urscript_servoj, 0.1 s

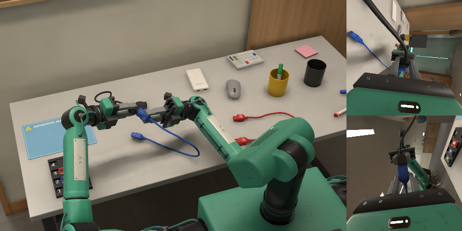R joints 48 -11 -14 56 -72 82 2, 673 142 204, -24 93 28, 12 31 -94, 27. L joints 46 30 -16 86 -81 77 -150, 703 192 225, 25 -93 -28, -13 -32 94, 27. Torso joints 561. Base. Camera -504 445 1349, 69 -23 -68, -31 -95 1
servoj([0.8369, -0.1996, -0.2401, 0.9770, -1.2625, 1.4349, 0.0301]) # right
rq_move(191) # right
servoj([0.8068, 0.5212, -0.2706, 1.4976, -1.4156, 1.3405, -2.6258]) # left
rq_move(191) # left
set_torso([0.561])
set_base([0.000, 0.000, 0.0000])

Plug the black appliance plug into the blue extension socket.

servoj([0.8372, -0.2017, -0.2405, 0.9786, -1.2665, 1.4245, 0.0322]) # right
rq_move(213) # right
servoj([0.8077, 0.5187, -0.2741, 1.4976, -1.4116, 1.3468, -2.6269]) # left
rq_move(255) # left
set_base([0.000, 0.000, -0.0001])
